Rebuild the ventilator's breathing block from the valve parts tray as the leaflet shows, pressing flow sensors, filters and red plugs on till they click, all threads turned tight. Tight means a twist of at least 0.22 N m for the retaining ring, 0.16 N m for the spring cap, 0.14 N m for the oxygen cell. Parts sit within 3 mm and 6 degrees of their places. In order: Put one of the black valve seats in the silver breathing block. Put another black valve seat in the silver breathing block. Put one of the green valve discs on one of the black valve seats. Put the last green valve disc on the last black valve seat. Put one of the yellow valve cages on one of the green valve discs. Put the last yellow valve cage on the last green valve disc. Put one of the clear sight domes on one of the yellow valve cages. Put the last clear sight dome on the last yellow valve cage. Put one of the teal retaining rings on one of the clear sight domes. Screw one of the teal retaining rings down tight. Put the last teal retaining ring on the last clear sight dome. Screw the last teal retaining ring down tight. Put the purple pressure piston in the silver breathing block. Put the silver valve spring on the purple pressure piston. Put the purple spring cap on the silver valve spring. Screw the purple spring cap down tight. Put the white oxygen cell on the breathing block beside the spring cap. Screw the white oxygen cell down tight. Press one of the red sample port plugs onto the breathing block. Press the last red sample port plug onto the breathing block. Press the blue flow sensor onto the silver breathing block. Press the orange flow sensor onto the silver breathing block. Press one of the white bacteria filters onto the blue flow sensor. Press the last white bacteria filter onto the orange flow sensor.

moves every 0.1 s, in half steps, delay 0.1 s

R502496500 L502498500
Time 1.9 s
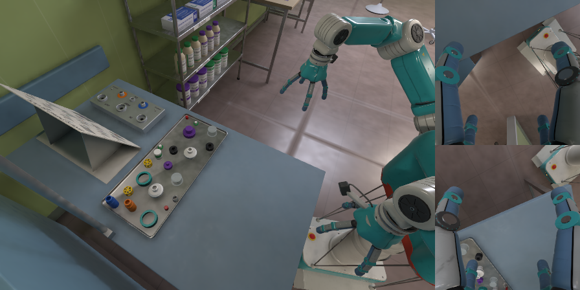C554 R576614397500600500482500402126t500427623i572500623m500572623r428500623e645575415 L580622281500600500517499598126t500573623i573500623m500427623r427500623e606583214

R502494498 L502494500
R502486498e494508511 L502484498e494500499
R502472498e488508518 L504472499e492496498
R504462501e489498516 L504464501e492486500
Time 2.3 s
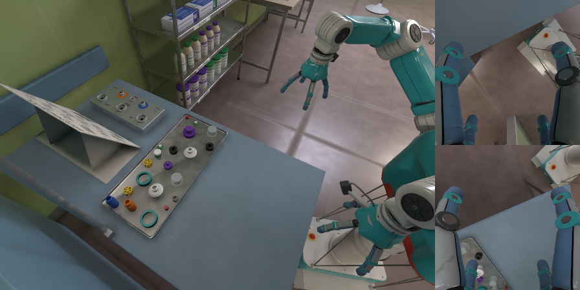C554 R576611396501600500482500402126t500427623i572500623m500572623r428500623e643576417 L580619281500600501517499598126t500573623i573500623m500427623r427500623e605583214

R504456501e492488511 L502456500e495476503
R502446500500500502500e491482504 L502448498e497470504
R502446498e490480500 L502446498500500502500e497470504
R502452498e490478498 L502452500e497470504
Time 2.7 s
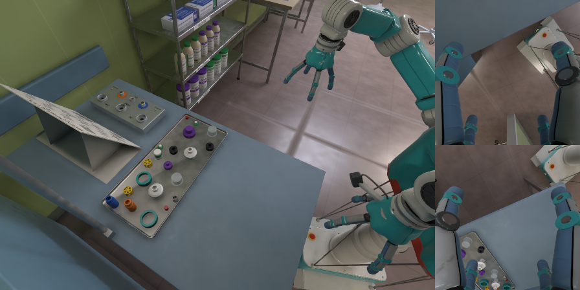C554 R577601396500600500482500402126t500427623i572500623m500572623r428500623e642572418 L580609281500600501517500598126t500573623i573500623m500427623r427500623e605577215

R502460500e492476500 L502460500e498470502
R502460500e494474501 L502460500e498468502
R502456500e494472499 L502456500e500468502
R502458498e495472497 L502458498e500468502
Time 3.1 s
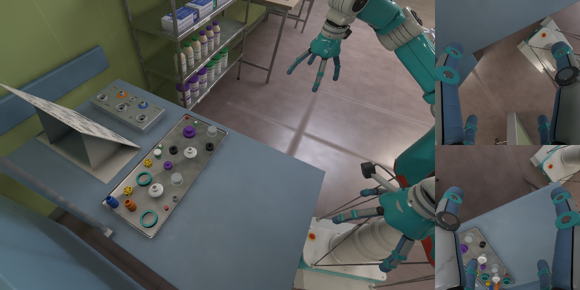C554 R577592397500600500482500402126t500427623i572500623m500572623r428500623e640566418 L580600281500600500518500598126t500573623i573500623m500427623r427500623e604570216

R500464498e494474499 L502464498e498472500
R500462500e494474501 L502462500e498468502
R502456500e494470499 L502456500e498464502
R504454501e494470499 L502454500e500464502
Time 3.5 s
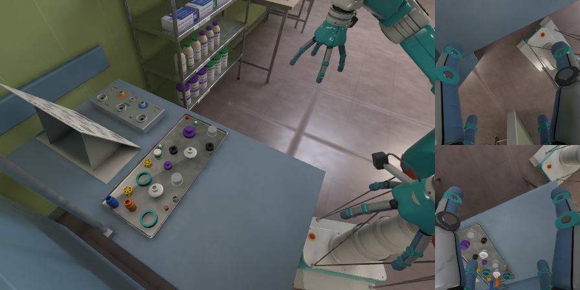C554 R576584397500600500482500402126t500427623i572500623m500572623r428500623e639560418 L580592281500600500517500598126t500573623i573500623m500427623r427500623e604563216

R502454498e495470497 L502456500e498466502
R500458498e494470499 L502458500e498466502
R502456500e494468499 L500456498e498466502
R502456500e496466497 L502456498e498466502
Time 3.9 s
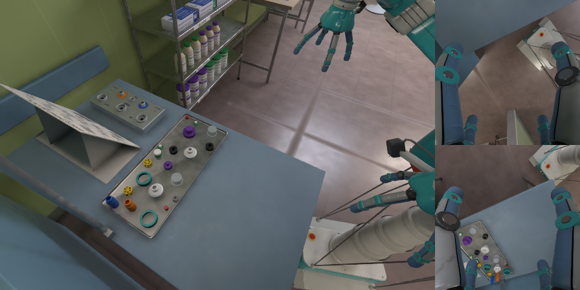C554 R576575396500600500482500402126t500427623i572500623m500572623r428500623e638553417 L580583281500600500518500598126t500573623i573500623m500427623r427500623e604555216

R502458500e498464498 L502458498e498468502
R502460498e498464498 L502460500e498468502
R502460498e500464500 L502460500e497470504
R502464500e500464500 L502462500e496472501
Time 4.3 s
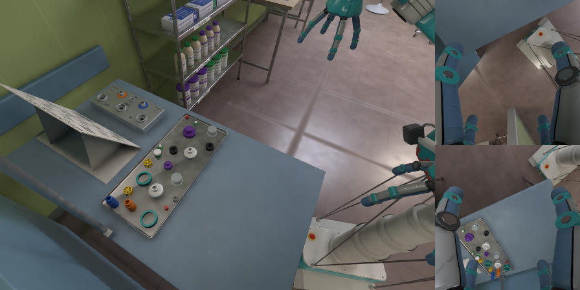C554 R576567396500600500482500402126t500427623i572500623m500572623r428500623e638545417 L580574281500600500518500598126t500573623i573500623m500427623r427500623e603548217

R502470500e501468504 L502470500e494476499
R502480498e501478504 L502482498e494488499
hold
R502498500
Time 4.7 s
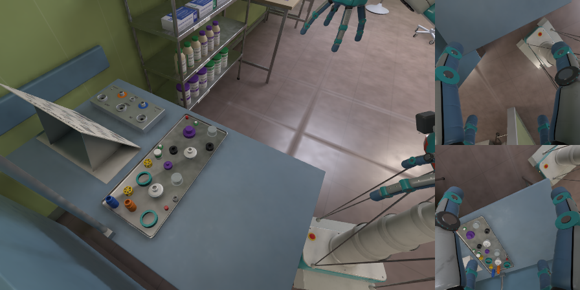C554 R576563396500600500482500402126t500427623i572500623m500572623r428500623e638541417 L580571281500600500518500598126t500573623i573500623m500427623r427500623e602545217

L502496500
hold
hold
B499500498
B495500489
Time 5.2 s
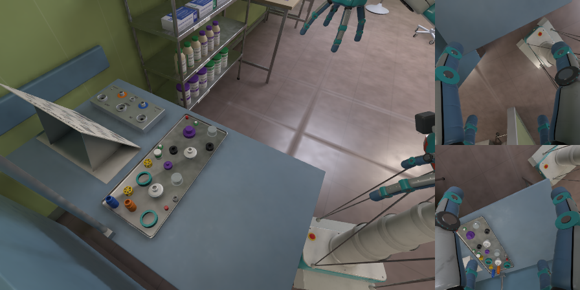C554 R576563397500600500482500402126t500427623i572500623m500572623r428500623e638541417 L580571281500600500518500598126t500573623i573500623m500427623r427500623e602545217

B488500473
R510494502500500500500 L508494502500500500500 B481500457
B475499444
B471498433
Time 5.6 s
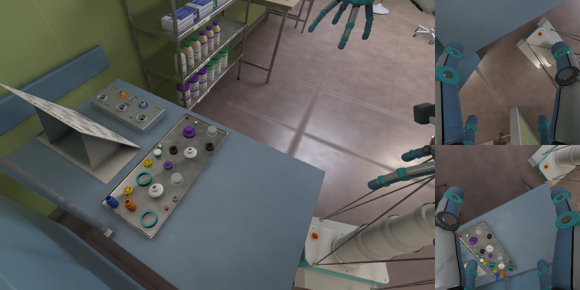C554 R590563403501600500474500403126t500427623i572500623m500572623r428500623e656541419 L584571288500600500525500597126t500573623i573500623m500427623r427500623e601545223

R502498498 L500498500 B469497423
R502498502 B470496417
B472495416
B476493422
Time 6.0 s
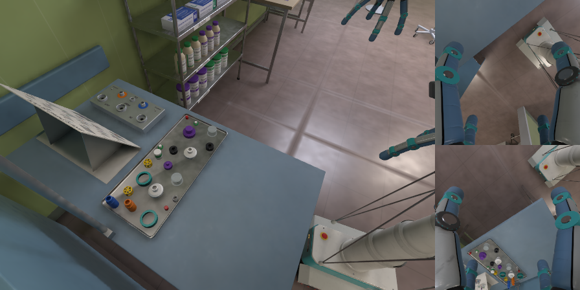C554 R619563414500600500460500408126t500427623i572500623m500572623r428500623e686541419 L595570300500600500540500592126t500573623i573500623m500427623r427500623e601545234

B482491433
B490489451
R496500501 L498500502 B496488470
B498487481
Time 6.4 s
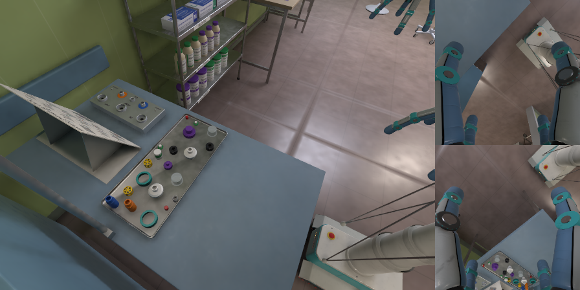C554 R639563421500600500448500415126t500427623i572500623m500572623r428500623e704541419 L601570312500600500551500586126t500573623i573500623m500427623r427500623e598545245

R497496495 L499498496 B499486482
B499486474
B499485469
B500484460
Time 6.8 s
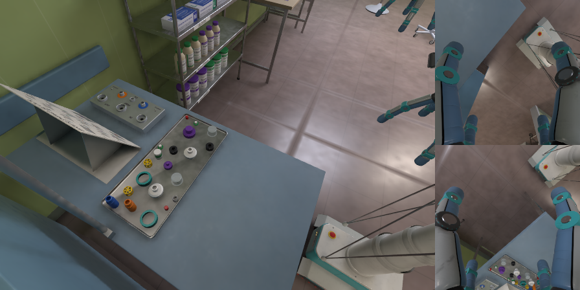C554 R646563425500600500443500418126t500427623i572500623m500572623r428500623e712541418 L602571318500600500557500582126t500573623i573500623m500427623r427500623e594545252

B501482452
R500500502 B501481448
L502498502 B501479444
B501477439
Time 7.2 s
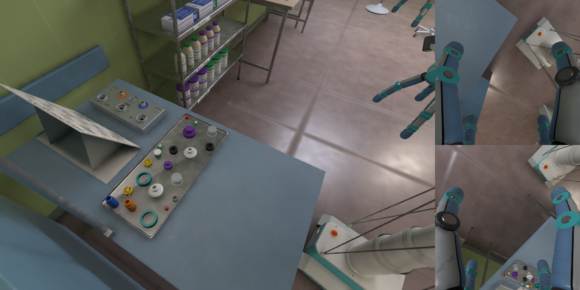C554 R665563433500600500431500427126t500427623i572500623m500572623r428500623e731541416 L605571334500600500568500573126t500573623i573500623m500427623r427500623e588545271

R504496499 B502475433
B503473428
L502498502 B505471424
B506468426
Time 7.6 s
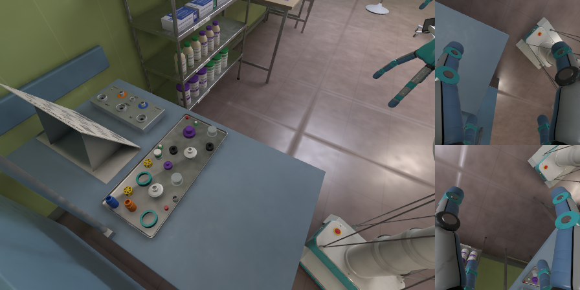C554 R696563438500600500417500444126t500427623i572500623m500572623r428500623e757541407 L615571355500600500583500556126t500573623i573500623m500427623r427500623e584545300

B506465434
B505462441
B505460437
R502496498 B505457436
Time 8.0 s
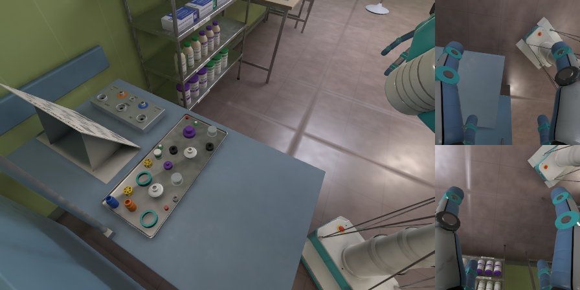C554 R730563439500600500405500467126t500427623i572500623m500572623r428500623e781541393 L630571379500600500594499533126t500573623i573500623m500427623r427500623e587545333

B504454441
B504452445
B504449449
B504446453
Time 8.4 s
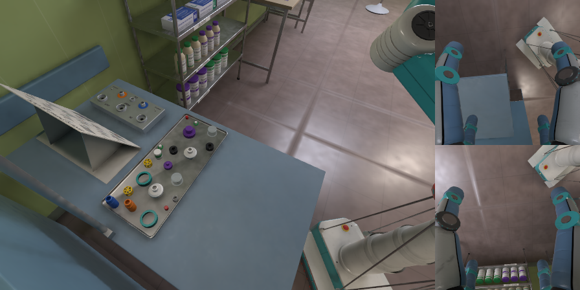C554 R761563432500600500400500491126t500427623i572500623m500572623r428500623e799541376 L650571397500600500600500510126t500573623i573500623m500427623r427500623e596545363

B503444459
B502441463
R498496498 B502439470
B501437478
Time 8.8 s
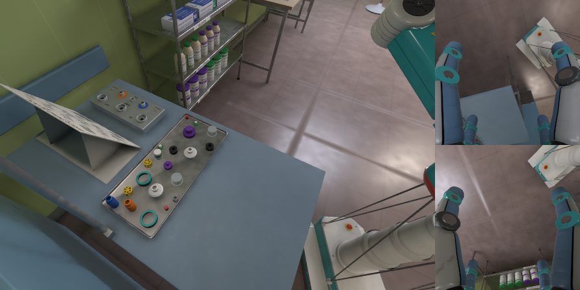C554 R783563423500600500400500509126t500427623i572500623m500572623r428500623e810541362 L668571409500600500600500491126t500573623i573500623m500427623r427500623e607545384

R500498502 B500435484
B500434491
B500432500
L497496495 B499431508
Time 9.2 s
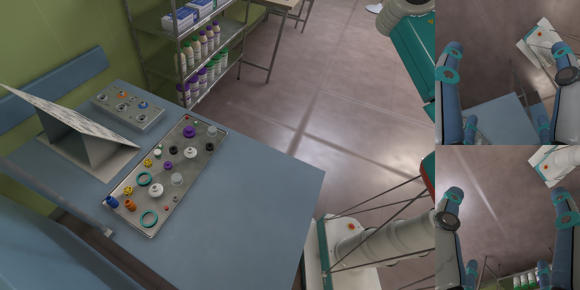C554 R795563417500600500402500520126t500427623i572500623m500572623r428500623e814541354 L679571415500600500598500481126t500573623i573500623m500427623r427500623e615545394

R496496497
B498431513
B501432502
B508433510
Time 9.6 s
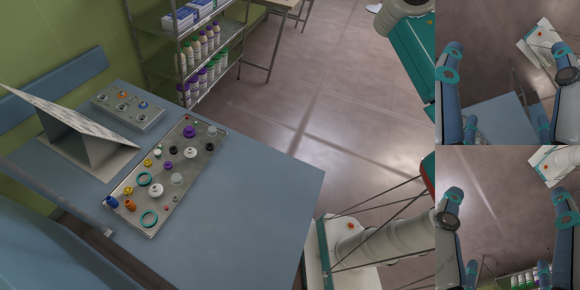C554 R792562418500600500402500518126t500427623i572500623m500572623r428500623e814541356 L676570414501600500598499482126t500573623i573500623m500427623r427500623e614545394

B514433535
R493500507 L493502507 B518433548
B522435557
R497494493 B526437562
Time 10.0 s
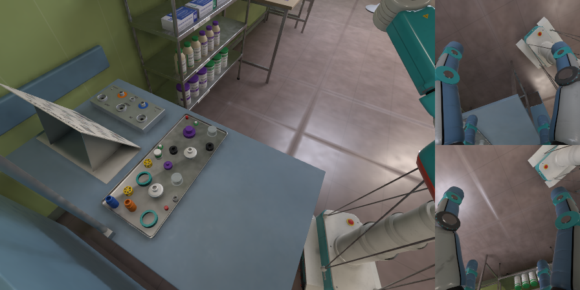C554 R791563430500600499401500515126t500427623i572500623m500572623r428500623e813541371 L675571422500600500599500485126t500573623i573500623m500427623r427500623e611545398

B530440569
L499500504 B535442576
B539444582
B543448586
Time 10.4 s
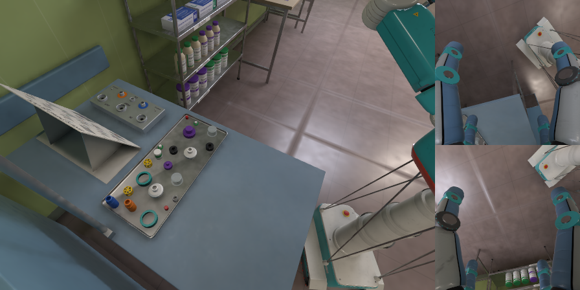C554 R778563453500600500400500503126t500427623i572500623m500572623r428500623e806541400 L664571431500600500600500498126t500573623i573500623m500427623r427500623e603545400

R501496496 B546452588
R498498502 L498498502 B550456592
B555459598
L496500501 B558463602
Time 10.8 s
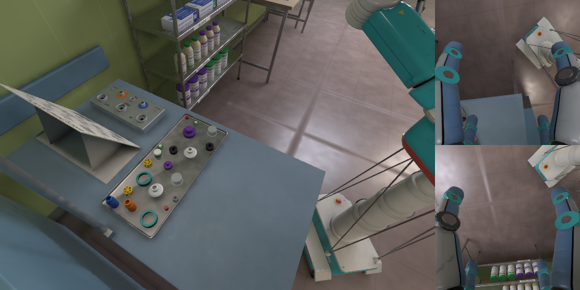C554 R754563484500600500401500485126t500427623i572500623m500572623r428500623e791541438 L646570442500600500599500515126t500573623i573500623m500427623r427500623e591545401

R498498500500498500500 L498498500500498500500 B561468604
B564472605
L498498498 B567477607
R496498501 B569481611
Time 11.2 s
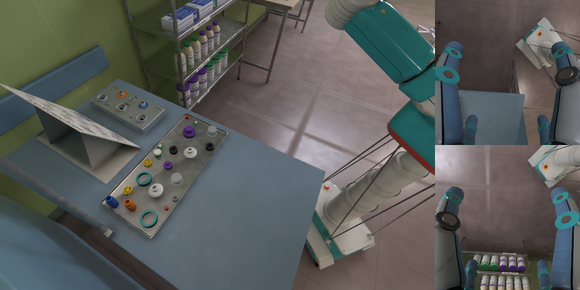C554 R717563516500600500407500463126t500427623i572500623m500572623r428500623e763541480 L621570451500600500593500538126t500573623i573500623m500427623r427500623e576545398

B571486612
B572491612
B574496612
R498498498 L498498498 B576501613
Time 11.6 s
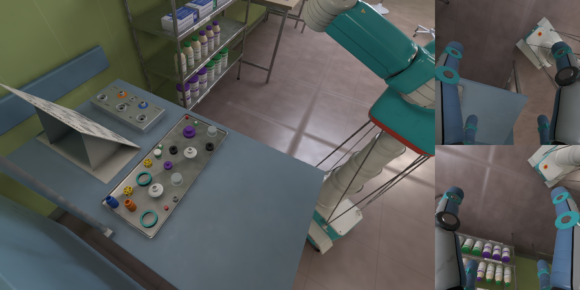C554 R669563542500600500419500441126t500427623i572500623m500572623r428500623e721541518 L592571455500600500580500560126t500573623i573500623m500427623r427500623e561545393

B577505613
B577509604
B577512591
B575514576
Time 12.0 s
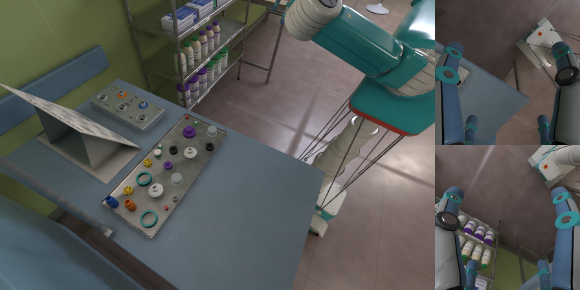C554 R602563552500600500443500418126t500427623i572500623m500572623r428500623e658541547 L557571445500600500557500582126t500573623i573500623m500427623r427500623e549545376

R504496499 B573516561
B571518555
L500498500 B567520553
B564522551
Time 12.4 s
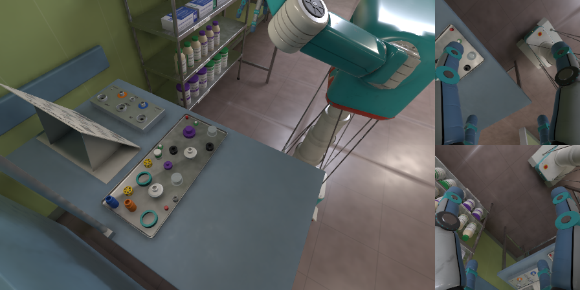C554 R545563549500600500465500406126t500427623i572500623m500572623r428500623e602541558 L528571434500600500534500594126t500573623i573500623m500427623r427500623e537545365

B561523547
L504496499 B559525544
B557527540
B555528537
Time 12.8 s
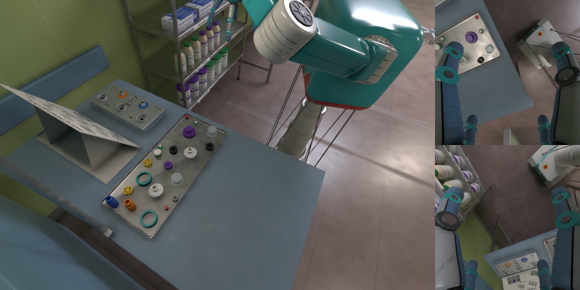C554 R499563535500600500486500401126t500427623i572500623m500572623r428500623e555541556 L507571419500600500514500599126t500573623i573500623m500427623r427500623e529545354

B552529533
R504496499 L502496498500502500500 B549531528
R504496501500502500500 B546532523
R502498500 B540533518
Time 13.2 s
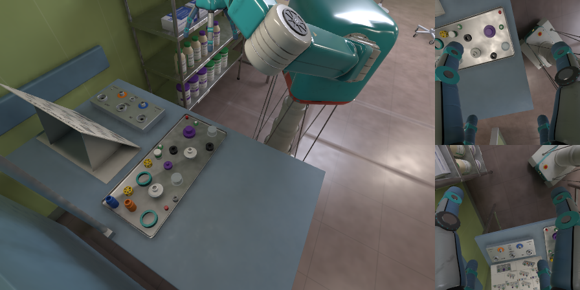C554 R466563518501600500502500400126t500427623i572500623m500572623r428500623e518541548 L492571405500600500499500600126t500573623i573500623m500427623r427500623e525545345

B535534513
B531535507
L506496501 B526535501
B521536497
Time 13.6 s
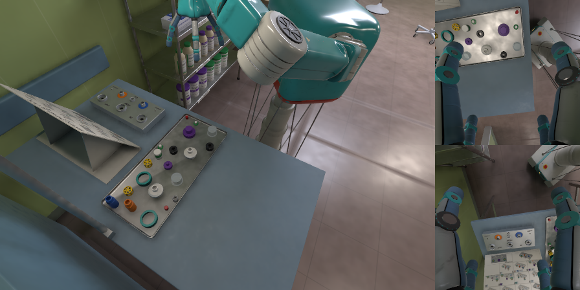C554 R446563504501600500511500401126t500427623i572500623m500572623r428500623e497541541 L483571395500600500489500599126t500573623i573500623m500427623r427500623e522545339

R506496501 B515537492
B510538486
B505538482
B502538486
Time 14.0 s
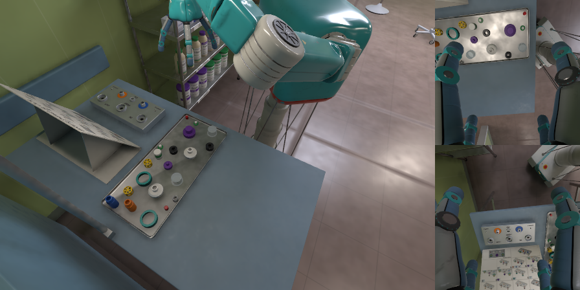C554 R439563500501600500514500401126t500427623i572500623m500572623r428500623e493541541 L479571391500600500486500599126t500573623i573500623m500427623r427500623e518545339

B501537510
R501498496 B501536532
B501537539
L500500498 B502538545
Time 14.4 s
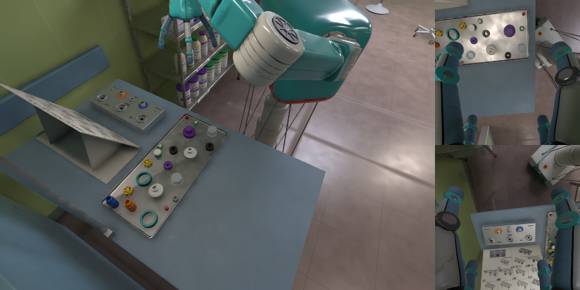C554 R438563496501600500516500401126t500427623i572500623m500572623r428500623e487541535 L481571389500600500483500599126t500573623i573500623m500427623r427500623e525545336

R502498502 B502540549
L502498498 B503542546
B503544551
R500498498 B503546556
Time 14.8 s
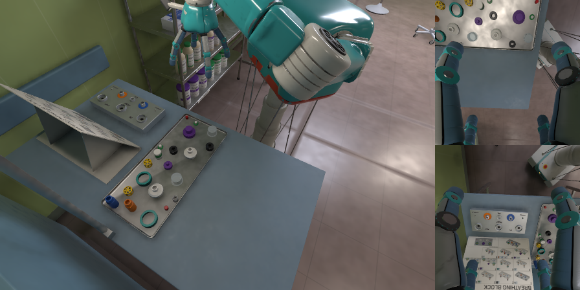C554 R430563470501600500535500406126t500427623i572500623m500572623r428500623e469541516 L492571373500600500465500594126t500573623i573500623m500427623r427500623e547545328

L500498498 B502548555
B502551556
B502554557
B502557558
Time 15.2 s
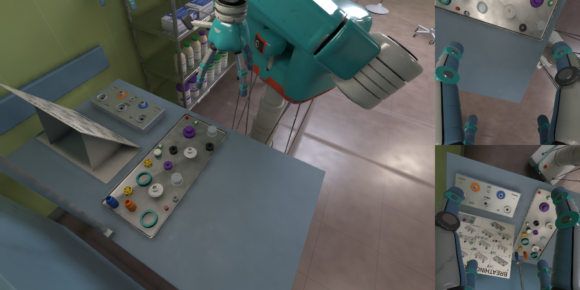C554 R425563437501600500555500417126t500427623i572500623m500572623r428500623e453541491 L509571357500600500444500583126t500573623i573500623m500427623r427500623e572545326

B502559558
B502562556
B501565551
B501568545
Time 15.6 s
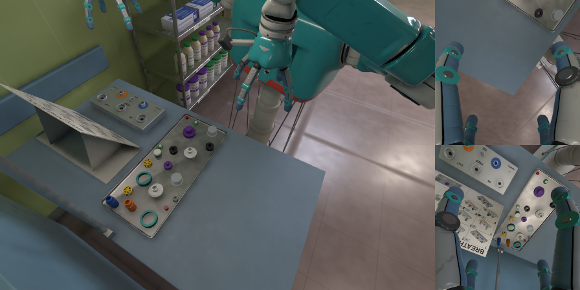C554 R428563402501600500573500432126t500427623i572500623m500572623r428500623e443541462 L528571344500600500426500568126t500573623i573500623m500427623r427500623e596545329

B500570540
B500573534
B500575527
B499577519
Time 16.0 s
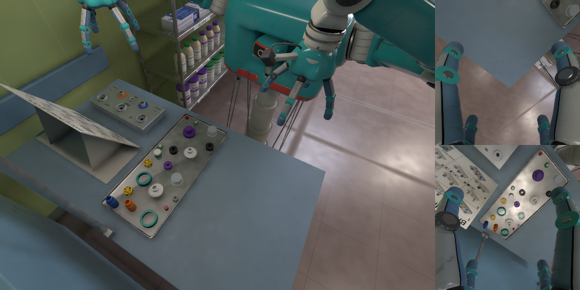C554 R435563377500600500584500446126t500427623i572500623m500572623r428500623e439541439 L544571337500600500416500554126t500573623i573500623m500427623r427500623e613545333

B498579509
R501496504 B497581499
B497582490
hold
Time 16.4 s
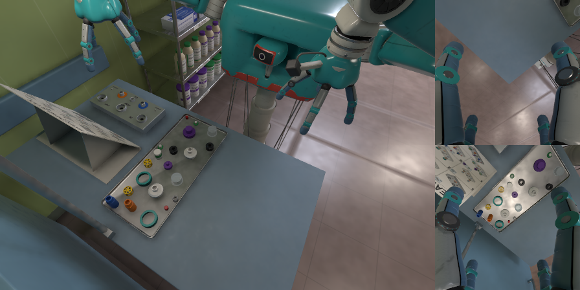C554 R436563373500600501585500447126t500427623i572500623m500572623r428500623e439541440 L545571334499600501415499553126t500573623i573500623m500427623r427500623e611545332

hold
hold
hold
hold
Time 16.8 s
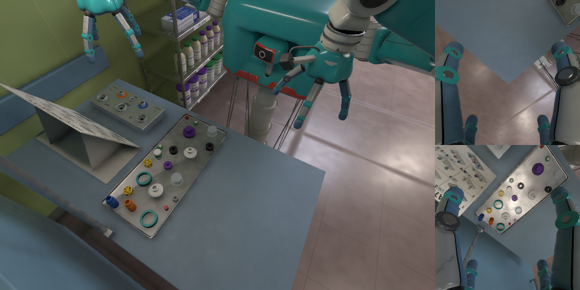C554 R441563367500600500588500453126t500427623i572500623m500572623r428500623e440541430 L553570335500600500412500547126t500573623i573500623m500427623r427500623e621545337

R493498507
L496494511
hold
hold
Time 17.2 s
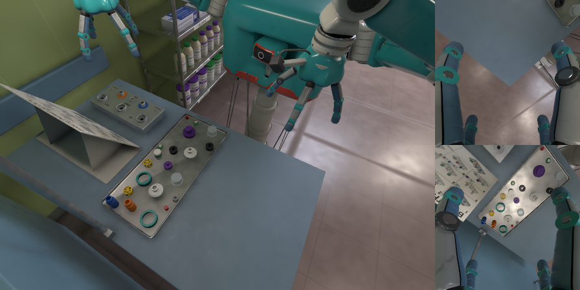C554 R435563378501600500584499446126t500427623i572500623m500572623r428500623e440541441 L544570338500600500416500554126t500573623i573500623m500427623r427500623e613545333

R507498487 L506502489
R500516498500498500500t500508500i492500500m500492500r508500500 L495500495 B499500478
R486540528500496500500t500512500i488500500m500488500r512500500e472504539 L474496509500506500500
R494568550498490500500t500511500i489500500m500489500r511500500e463508552 L469490522498508500500
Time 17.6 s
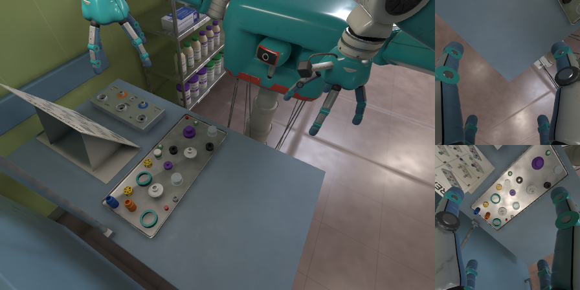C554 R439566369500600501587500451123t500432624i568500624m500568624r432500624e438542441 L548572333500600501413499550126t500573623i573500623m500427623r427500623e615545334

R514580529498486500500t500509499i490500499m500490499r510500499e469522541 L492492519498504500500
R535600481502476498500t500506500i490500500m500489500r511500500e483538503 L514502491500496500500
R535606468502472498500t500505500i489500500m500489500r511500500e488544487 L515504485
R530604484500474500500t500505500i488500500m500488500r512500500e487548491 L511498498500498500500
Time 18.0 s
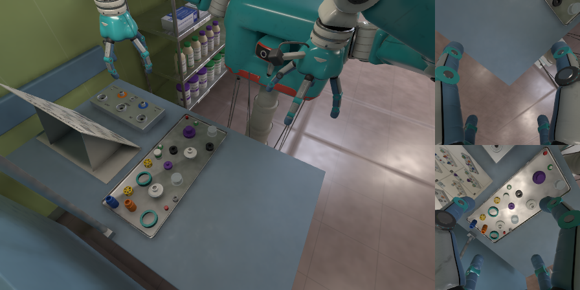C554 R442585377500600501592500460097t500443623i555500623m500554623r446500623e434548447 L545571336500600500416500554126t500573623i573500623m500427623r427500623e612545333

R528598502498476500500t500506500i489500500m500489500r511500500e489544496 L508494510500498500500
R531598500498476500500t500508500i489500500m500489500r511500500 L509494508
R530600494500476500500t500508500i488500500m500488500r512500500 L506498499500498500500
R526604495500476500500t500509500i488500500m500488500r512500500
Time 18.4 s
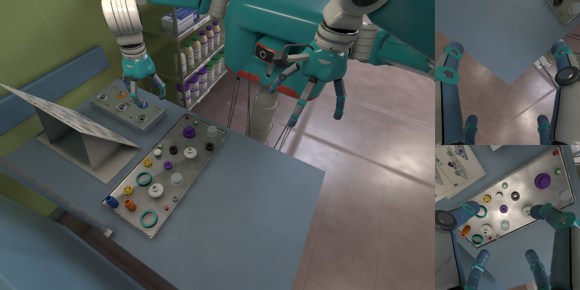C554 R447608376500600500597500478077t500451623i542500623m500541623r459500623e432558445 L546570337500600500416500553126t500573623i573500623m500427623r427500623e613545333

R524602501500478500500t500508500i495500500m500495500r505500500
R526598503498478500500t500512500i494500500m500494500r506500500
R526602501498478500500t500512500
R523600499500478502500t500508498i485500496m500485496r515500496
